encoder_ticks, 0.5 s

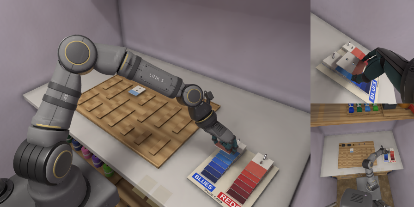R joints -23 41 -59 104 3 27 77, 477 -275 85, 24 -3 -97, -9 -100 1, 32, tips 13 8 104, 12 70 105, 6 37 53. Torso joints 514. Base. Camera -24 -442 651, 58 53 -62, 65 -76 -4
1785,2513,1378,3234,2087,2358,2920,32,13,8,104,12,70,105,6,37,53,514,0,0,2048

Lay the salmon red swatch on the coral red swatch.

2090,2630,1526,2953,2151,2397,2806,17,13,24,103,14,54,103,6,37,53,514,0,0,2048
